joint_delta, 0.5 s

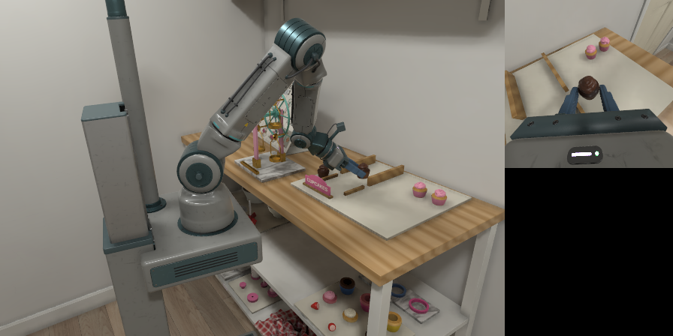R joints 20 38 44 132 -125 60 -37, 580 48 963, 76 -30 -58, -37 -93 0, 40. Torso joints 547. Base. Camera -108 -881 1464, 30 87 -39, 94 -35 -5

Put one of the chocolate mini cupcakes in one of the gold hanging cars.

R471481519514528507499499 B500500500
